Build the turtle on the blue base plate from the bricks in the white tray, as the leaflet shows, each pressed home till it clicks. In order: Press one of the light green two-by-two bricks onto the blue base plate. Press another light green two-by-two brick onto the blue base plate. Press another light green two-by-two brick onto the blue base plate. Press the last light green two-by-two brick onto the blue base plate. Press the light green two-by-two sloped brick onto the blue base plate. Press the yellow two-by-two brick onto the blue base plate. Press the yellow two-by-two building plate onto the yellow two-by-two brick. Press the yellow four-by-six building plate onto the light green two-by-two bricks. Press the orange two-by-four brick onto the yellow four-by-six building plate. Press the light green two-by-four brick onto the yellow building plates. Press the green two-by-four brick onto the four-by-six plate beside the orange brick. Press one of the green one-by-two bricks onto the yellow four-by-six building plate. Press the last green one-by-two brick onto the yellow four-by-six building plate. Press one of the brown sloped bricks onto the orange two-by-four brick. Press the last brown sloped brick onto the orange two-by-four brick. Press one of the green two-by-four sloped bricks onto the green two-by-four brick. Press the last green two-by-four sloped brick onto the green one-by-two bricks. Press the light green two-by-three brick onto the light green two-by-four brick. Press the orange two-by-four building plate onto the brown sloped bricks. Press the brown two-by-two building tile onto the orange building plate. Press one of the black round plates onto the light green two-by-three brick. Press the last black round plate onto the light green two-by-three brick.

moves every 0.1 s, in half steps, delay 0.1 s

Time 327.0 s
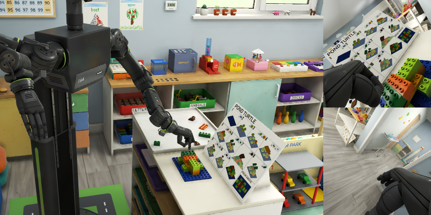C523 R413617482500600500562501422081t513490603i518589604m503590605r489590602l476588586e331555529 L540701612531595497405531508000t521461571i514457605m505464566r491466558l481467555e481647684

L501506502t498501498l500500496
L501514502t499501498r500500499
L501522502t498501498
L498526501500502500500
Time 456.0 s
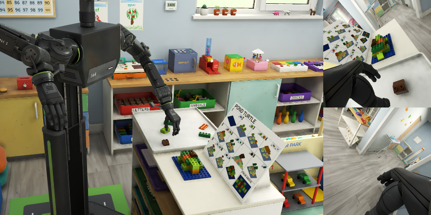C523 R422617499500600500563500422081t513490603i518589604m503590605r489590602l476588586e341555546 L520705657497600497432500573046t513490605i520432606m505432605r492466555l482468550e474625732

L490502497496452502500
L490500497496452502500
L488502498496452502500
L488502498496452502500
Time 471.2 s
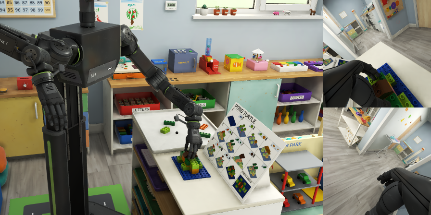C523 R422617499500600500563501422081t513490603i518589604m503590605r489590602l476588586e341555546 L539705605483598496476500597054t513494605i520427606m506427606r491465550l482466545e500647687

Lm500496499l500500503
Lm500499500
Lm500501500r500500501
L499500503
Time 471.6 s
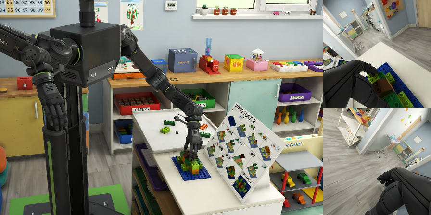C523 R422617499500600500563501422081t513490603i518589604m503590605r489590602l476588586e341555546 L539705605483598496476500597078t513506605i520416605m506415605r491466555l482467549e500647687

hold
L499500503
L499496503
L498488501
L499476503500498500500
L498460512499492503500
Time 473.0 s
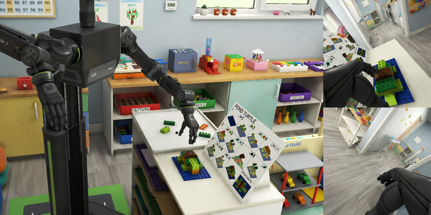C523 R422617499500600500563501422081t513490603i518589604m503590605r489590602l476588586e341555546 L536694624480597487445500583078t513506605i520416605m506416605r491466555l482467550e491640710

L478506621493454509500
L476506628494454507500
L477504635494454507500
L476504637493456505500
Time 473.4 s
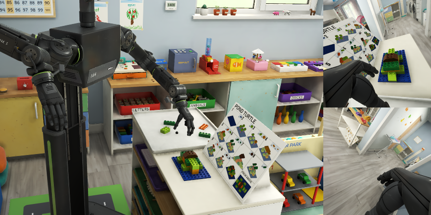C523 R422617499500600500563501422081t513490603i518589604m503590605r489590602l476588586e341555546 L533695644480595477424500565078t513506605i520416605m506416605r491466555l482467550e482630725

L475504640493458505500
L475506640493462503500
L475506642493464503500e444422542
L475508642494468502500e440434533
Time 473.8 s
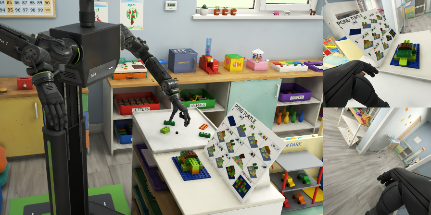C523 R422617499500600500563500422081t513490603i518589604m503590605r489590602l476588586e341555546 L529695666485593468410500544078t513506605i520416605m506416605r491466555l482467550e471616737

L477508641497470503500e407474520
L480508642499474503500e366526500
L478510643498478501500e346570476
L476518633497484499500e364586458
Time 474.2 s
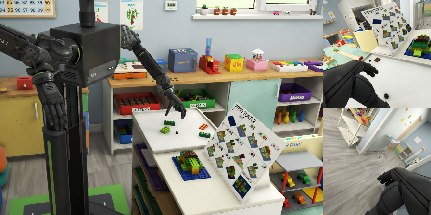C523 R422617499500600500563501422081t513490603i518589604m503590605r489590602l476588586e341555546 L526695689489592463404499527078t513506605i520416605m506416605r491466555l482467550e458610741

L474532616497488499500e404586448
L481546586e447572455
L488554557498496501500e479554465
L495546530
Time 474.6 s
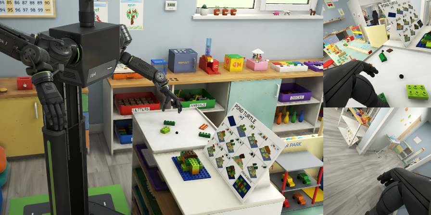C523 R422617499500600500563500422081t513490603i518589604m503590605r489590602l476588586e341555546 L522699709493592460402501520078t513506605i520416605m506416605r491466555l482467550e439625733

hold
hold
hold
hold
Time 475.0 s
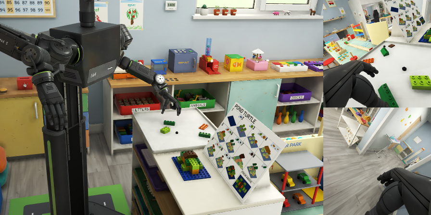C523 R422617499500600500563500422081t513490603i518589604m503590605r489590602l476588586e341555546 L522704713492591460402500519078t513506605i520416605m506416605r491466555l482467550e439630730

hold
hold
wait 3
L501524491
L500544483
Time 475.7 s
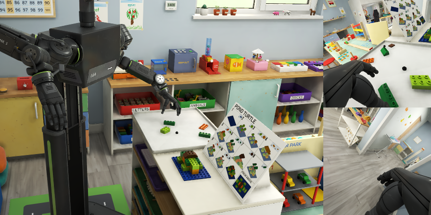C523 R422617499500600500563500422081t513490603i518589604m503590605r489590602l476588586e341555546 L521704713492591460402500519078t513506605i520416605m506416605r491466555l482467550e439629730

L498558486
L498556490
L501548497
L500538500
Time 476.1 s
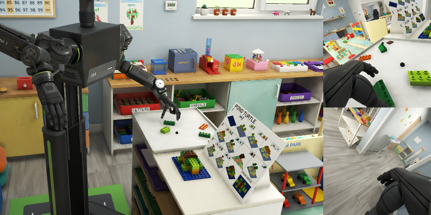C523 R422617499500600500563500422081t513490603i518589604m503590605r489590602l476588586e341555546 L521712711492591460402500519078t513506605i520416605m506416605r491466555l482467550e440635727

L500526500
hold
hold
hold
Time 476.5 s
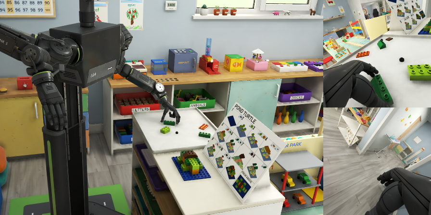C523 R422617499500600500563500422081t513490603i518589604m503590605r489590602l476588586e341555546 L521717711492591460402500519078t513506605i520416605m506416605r491466555l482467550e442638725

hold
Lt500495500i500507500m500505500
Lt500489500i500511500m500511500
Lt500489500i500505500
Lt500498499i500505500m500505500
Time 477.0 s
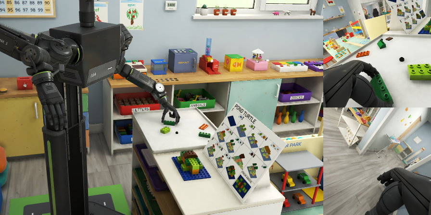C523 R422617499500600500563500422081t513490603i518589604m503590605r489590602l476588586e341555546 L521717711492591460402500519066t513501605i520423605m506421605r491466555l482467550e442638725

Lt500495501i500505501m500503500
Lt501476499i499514500m500511499r500500498l501499499
Lt502458493i499521498m499518496l501500498
Lt503455489i498523497m499521495r500500497l501500498
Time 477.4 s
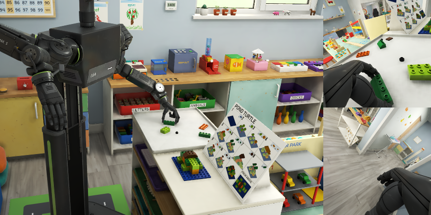C523 R422617499500600500563500422081t513490603i518589604m503590605r489590602l476588586e341555546 L521717711492591460402500519058t513497605i520426606m506426605r491466554l482467549e442638725

L500496500t504455488i498524496m499522495l501500498
L500486500r500500498l501500498
L500470500i499525496r500500498l500500498
L502454499t503457489i499524497m500521495r500500498l500500498
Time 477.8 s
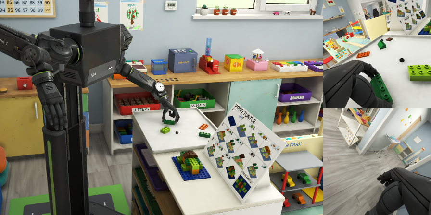C523 R422617499500600500563500422081t513490603i518589604m503590605r489590602l476588586e341555546 L521716711492591460402500519057t513496605i520426605m505426605r492466552l483467547e441637725

L500454500t503461491i499521497m500519496r500500498l500500498
L500470500t502465494i498519498m500516497r500500498
Lt502469496i498517499m499514498r500499498l500499499
L502498499t502476498i499513499m499511498l500499499
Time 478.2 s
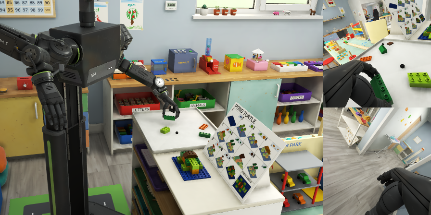C523 R422617499500600500563500422081t513490603i518589604m503590605r489590602l476588586e341555546 L521708711492591460402500519057t513496605i520426605m506426605r492467549l482467544e439632728

Lt501478498
Lt502472497i499515499m500513498r500499499l500499499
L502500499t502464494i499518498m500516497
L505482496t502463493i499519498m500517497e500476515
L511462489500498500500t502464494r500499499
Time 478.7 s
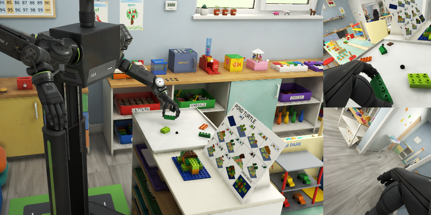C523 R422617499500600500563500422081t513490603i518589604m503590605r489590602l476588586e341555546 L521708711492591460402500519058t513497605i520427605m505426605r492465548l482465543e439632729

L524446469t502465494m500516497e505464524
L541442447500496500500t502467494i499518498e516476519
L561450421500496500500e539486517
L571464402498494501500t502468495i498517498m499515497e558496511
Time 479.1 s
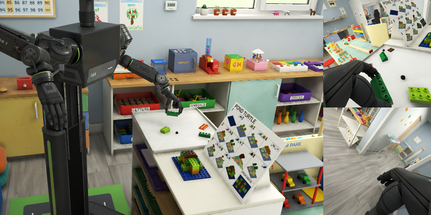C523 R422617499500600500563500422081t513490603i518589604m503590605r489590602l476588586e341555546 L526699705493592460402500517058t513497605i520427605m506426605r492464547l482465543e440627732

L573480388498492501500t502472497i498515499m499513498e566516497
L570490379497490499500t502478499i499512500m499510499e560542478
L562494376499488498500t502483500i500509500m500507500e547568455
L553496371499486498500t501484500
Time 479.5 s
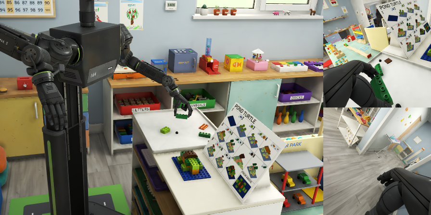C523 R422617499500600500563500422081t513490603i518589604m503590605r489590602l476588586e341555546 L538695687494591459401500513058t513498605i520427605m505427605r492464547l482465543e450630732

L544496368499484498500t501478499i499511500m500509499
L536496365499484498500t502468495i499516498m500514497
L526496362499482498500t502461492i498520497m500517496
L517496361499480498500t502460492m499518496
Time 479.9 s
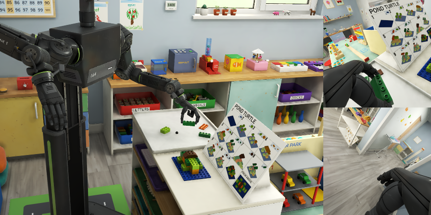C523 R422617499500600500563500422081t513490603i518589604m503590605r489590602l476588586e341555546 L545695664498591459400500504058t513497605i520427605m506427605r492464547l482465543e456645719

L506498360499480498500t502464494i499519498m499516497
L495496360499478498500t502469496i499516499m500514498
L487498361499478498500t501473497i500514499m500512498e490554368
L479498364499476498500t501475497i499513499m500511498e497538387
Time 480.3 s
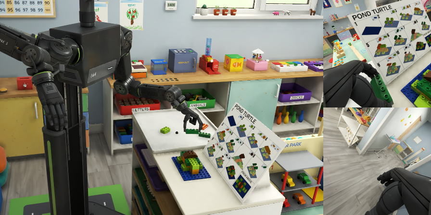C523 R422617499499600500563500422081t513490603i518589604m503590605r489590602l476588586e341555546 L546694641504591459400500492058t513497605i520427605m505427605r492464547l482465543e457658698

L472502373499476498500t501473497i499514499m500512498e508522419
L469508387499478498500e519512445
L474522414499482498500t501476498i499513499m500510498e521506466
L480532441500486500500t501478499i499512500m500510499e520502479
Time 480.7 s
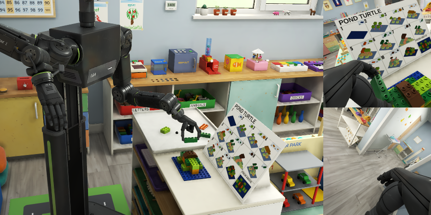C523 R422617499500600500563501422081t513490603i518589604m503590605r489590602l476588586e341555546 L542694619510591460402501479058t513497605i520427605m506427605r492464547l482465543e457664682

L487528468t501479499i499511500m500509499e513500490
hold
Lt501470497i499515499m499513498
Lt502466495i499517498m499515497
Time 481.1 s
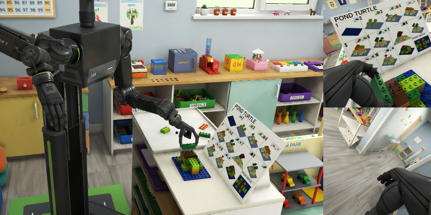C523 R422617499500600500563501422081t513490603i518589604m503590605r489590602l476588586e341555546 L540698613512591460403501474058t513498605i520427605m506426605r492464547l482465543e459664679

Lt502465494i499518498
hold
Lt502467495i499517498
Lt502469496i499516499m500514498
L500502504t501472497i499515499m500513498
Lt501473497i499514499m500512498
Lt501470496i499515499m500513498
L502502504t501469496i499516499m500514498
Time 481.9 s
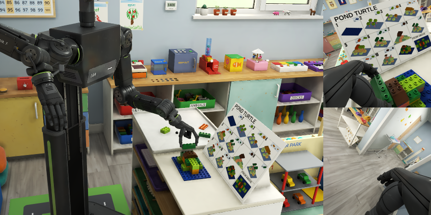C523 R422617499500600500563501422081t513490603i518589604m503590605r489590602l476588586e341555546 L540698613512591460403501474058t513497605i520427605m505427605r492464547l482465543e459664680

hold
Lt502470496m499513498
Lt502472497i499515499
L500504500t502473497m500512498
L500504496500498500500t502474497i499514499m500512498e509500501
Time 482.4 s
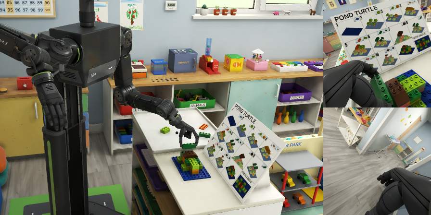C523 R422617499500600500563501422081t513490603i518589604m503590605r489590602l476588586e341555546 L540698614512591460403501474058t513497605i520427605m505426605r492464547l482465543e459664680

L500510496t502469496i499516499m500514498e514498503
L501518497t502470496e516498508
L500526500t502472497i499515499m500513498e512498508
L498530501t502473497e507498506
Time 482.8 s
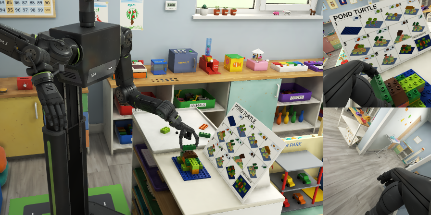C523 R422617499500600500563501422081t513490603i518589604m503590605r489590602l476588586e341555546 L540700613512591460404501473058t513497605i520427605m506426605r492464547l482465543e461664680

L498526501
L500518500t501474497i499514499m499512498
L502510499t501475498m499511498
L502506499i499513499
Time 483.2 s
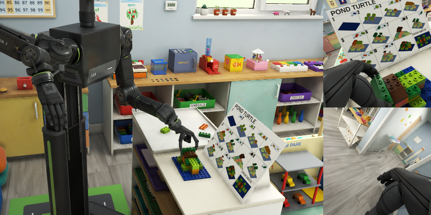C523 R422617499500600500563501422081t513490603i518589604m503590605r489590602l476588586e341555546 L540704613512591460404501473058t513497605i520427605m505426605r492464547l482465543e462663681

L500506500
Lt501472497i499514499m500512498
L499508503t502469496i499516499m500513498
L499508503t502468496
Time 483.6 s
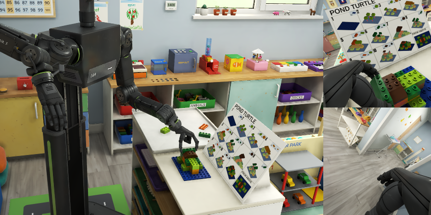C523 R422617499500600500563501422081t513490603i518589604m503590605r489590602l476588586e341555546 L540704612512591460404501473058t513497605i520427605m505427605r492464547l482465543e462663680

L499508503
Lt502469496
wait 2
Lt500484500i499508500m500507500
Lt499500500i500501500m500501500
Lt500501500i500499500m500499500
Lt500501500i500498500m500499500
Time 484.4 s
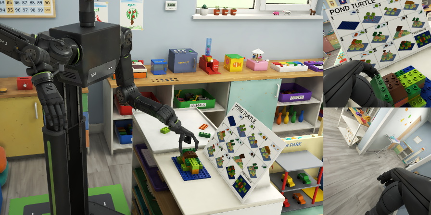C523 R422617499500600500563501422081t513490603i518589604m503590605r489590602l476588586e341555546 L540705612512591460404501473060t513499605i520426605m506426605r492464547l482465543e462663680

Lt500501500i500498500m500498500
Lt500502500i500498500m500497500
Lt500505500i500494500m500493500r500500502l500500502
Lt500504500r500501503l500501503
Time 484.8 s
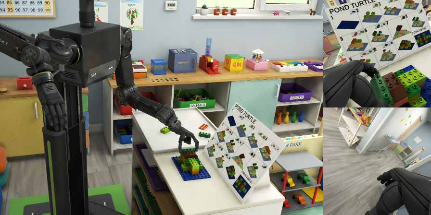C523 R422617499500600500563501422081t513490603i518589604m503590605r489590602l476588586e341555546 L540705612512591460404501473064t513500605i520424605m506423605r492464547l482465543e462664680

Lt499501500m499497500r500502506l500502505
hold
Lr500500503l500500503
Lr500500502l501500501
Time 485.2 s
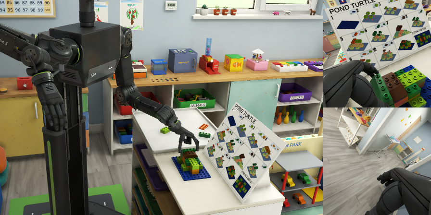C523 R422617499500600500563501422081t513490603i518589604m503590605r489590602l476588586e341555546 L540705612512591460404501473072t513503605i520418605m505418605r492466553l482467547e462663680

L501500502r500500502l501500501
Ll500500501
L501496502l500500501
L501488502l500500501
L501474502503502501500
L501464502504508500500
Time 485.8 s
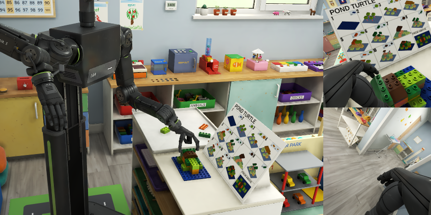C523 R422617499500600500563501422081t513490603i518589604m503590605r489590602l476588586e341555546 L540704612512591460404501473072t512503605i520418605m505418605r492466555l482467550e462663680

L500464500507518497500
L500476500511526495500
L501488502514534492500
L501496502516538491500
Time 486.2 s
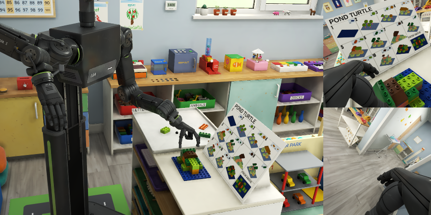C523 R422617499500600500563501422081t513490603i518589604m503590605r489590602l476588586e341555546 L540698612510592463402503481072t512503605i520418605m505418605r492466555l482467550e464663683

L499500503515540490500
L499500503513538490500
L499500503513538488500
L501498502513538488500
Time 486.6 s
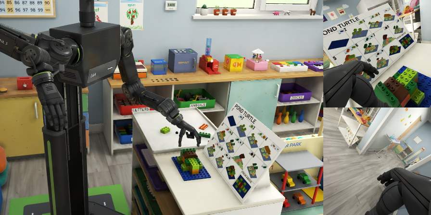C523 R422617499500600500563501422081t513490603i518589604m503590605r489590602l476588586e341555546 L540698613508595470401509504072t512503605i520418605m505418605r492466555l482467550e469660689

L498500501512538487500e540476540
L499500503512538487500
L499500503511538485500
L499500503509540485500
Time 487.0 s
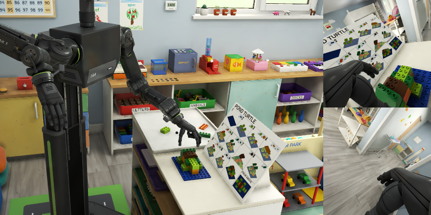C523 R422617499500600500563501422081t513490603i518589604m503590605r489590602l476588586e341555546 L540697613509597476405516527072t512503605i520418605m505418605r492466555l482467550e475657695

L499500503508540484500
L497500503507538484500
L497500503507538484500
L497500503504538483500
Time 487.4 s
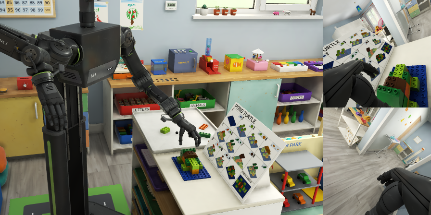C523 R422617499500600500563501422081t513490603i518589604m503590605r489590602l476588586e341555546 L540697613513597479415522549072t512503605i520418605m505418605r492466555l482467550e481652701

L497500503504538483500
L498500505504538483500
L500500504503532486500
L500502504501520491500
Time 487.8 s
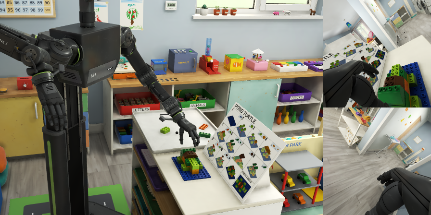C523 R422617499500600500563501422081t513490603i518589604m503590605r489590602l476588586e341555546 L540697613518596478431528567072t512503605i520418605m505418605r492466555l482467550e485647705

hold
hold
hold
hold
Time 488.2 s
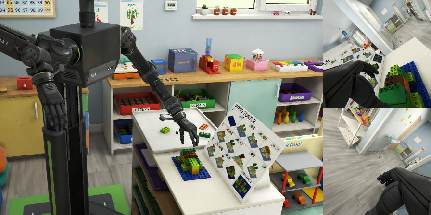C523 R422617499500600500563501422081t513490603i518589604m503590605r489590602l476588586e341555546 L540697614520595477438530573072t512503605i520418605m505418605r492466555l482467550e488645707

hold
L499500498
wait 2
L497502499
hold
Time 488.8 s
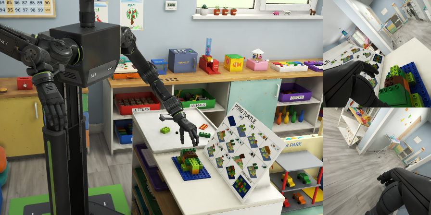C523 R422617499500600500563501422081t513490603i518589604m503590605r489590602l476588586e341555546 L540696613520595477438530572072t512503605i520418605m505418605r492466555l482467550e488645707

hold
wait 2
Lt514494501i500493498m500497500r500500501
Lt539470496i501482493m500488499r500502512l500501505
Lt548447481i501473487m499473494r497481539l497493525
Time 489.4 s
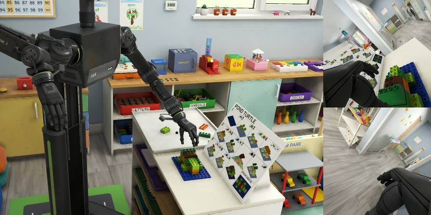C523 R422617499500600500563501422081t513490603i518589604m503590605r489590602l476588586e341555546 L540696613520595477438530572072t515502605i520417605m505418605r492466555l482467550e488645707

Lt532432466i502470480m499460483r494438541l489464537
Lt499436462m499471487r494412511l483437520
Lt485459473i501490490m499483489l485441499
Lt489484489i500499498m499495495r500476488l495468489
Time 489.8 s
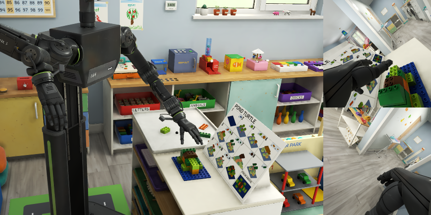C523 R422617499500600500563501422081t513490603i518589604m503590605r489590602l476588586e341555546 L540696613520595477438530572039t565433574i522384586m504378593r486411601l471435589e488645707

Lt498500501i497510509m499505503r500498498l500487491
Lt497512509i492534522m499539516r500517510l501501501
Lt488523512i493559522m500576501r503558509l505532511
Lt478532506i496567510m502576473r505578480l513562497
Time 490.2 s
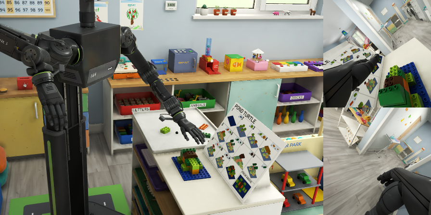C523 R422617499500600500563501422081t513490603i518589604m503590605r489590602l476588586e341555546 L540696613520595477438530572017t552420568i519393594m503386597r486388590l466401576e488645707

Lt472534496i499543501m503548461r505560459l513558472
Lt479525493i500519497r503525463l505533466
Lt487514494l504508477
Lt495504497i500503499m500501495r500501494l503500494
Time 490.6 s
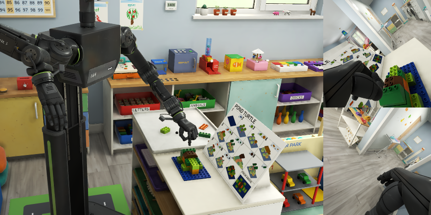C523 R422617499500600500563501422081t513490603i518589604m503590605r489590602l476588586e341555546 L540696613520595477438530572000t524457571i514455606m505463568r491466562l478468559e488645707

L501504502t497503499i500504499m500500496r500500496l501500496
L501510502
L499518503500502500500
L499524503
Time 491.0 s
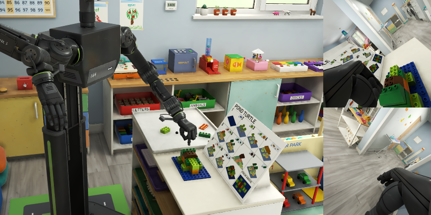C523 R422617499500600500563501422081t513490603i518589604m503590605r489590602l476588586e341555546 L540697613520595477438530572000t518462568i514459605m505464563r492467556l481468551e488645707

L499526503
L501524502
L499522503
L499518503499500498500
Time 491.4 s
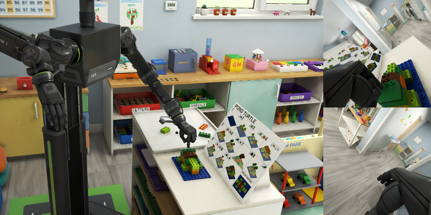C523 R422617499500600500563501422081t513490603i518589604m503590605r489590602l476588586e341555546 L540701613519595477439530573000t517463568i514460604m505464562r492467556l481468550e487646706

L499516503
L501520502
L501526502
L501530502
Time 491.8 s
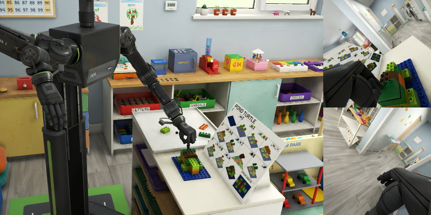C523 R422617499500600500563500422081t513490603i518589604m503590605r489590602l476588586e341555546 L540702613521595476439532573000t517463568i514460605m505464562r492467556l481468550e486647705

L501534502
L501536502
L501538502
hold
